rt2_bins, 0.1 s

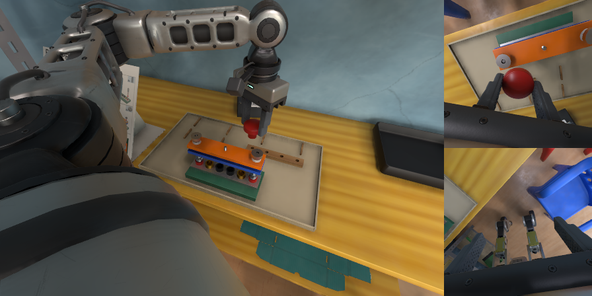R 393 -91 332, 0 0 -100, 0 -100 0, 110. L 380 326 211, 1 0 -100, -2 100 0, 46. Base. Head 53 45. Camera 89 65 511, 43 57 -70, 80 -60 0

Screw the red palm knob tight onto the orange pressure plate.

0 128 128 128 128 128 128 0 116 136 130 128 127 142 168 128 128 128 128 128
